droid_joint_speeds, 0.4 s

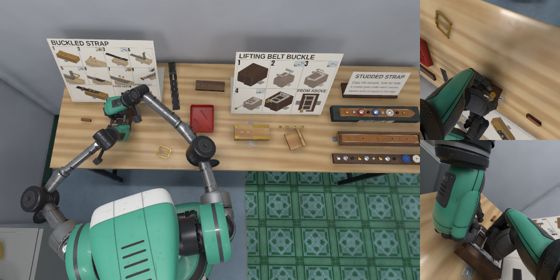R joints 91 1 -65 47 105 -67 -55, 603 148 61, -1 26 -97, -3 97 26, 0, tips 21 44 81, 17 50 125, 6 43 74, -10 40 66, -22 38 60. L joints 80 45 -63 115 56 -89 -64, 560 157 50, 70 44 -56, 13 70 70, 14, tips 15 -26 124, 16 -67 125, 6 -43 73, -9 -40 66, -22 -40 59. Torso joints 169. Base. Camera 121 -187 1149, 28 -5 -96, -17 -99 1

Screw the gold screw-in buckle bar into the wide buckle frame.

[0.00, 0.00, 0.00, 0.00, 0.00, 0.00, 0.00, 1.00, 0.000, 0.000, 0.000, 0.000, 0.000, 0.000, 0.000, 0.000, 0.000, 0.000, 0.000, 0.000, 0.000, 0.000, 0.000, -0.61, 0.51, 0.68, -0.13, 1.21, 0.99, -0.35, 0.83, 0.000, 0.000, 0.000, 0.000, 0.000, 0.000, 0.000, 0.000, 0.000, 0.000, 0.000, 0.000, 0.000, 0.000, 0.000, 0.000, 0.000, 0.000, 0.000]
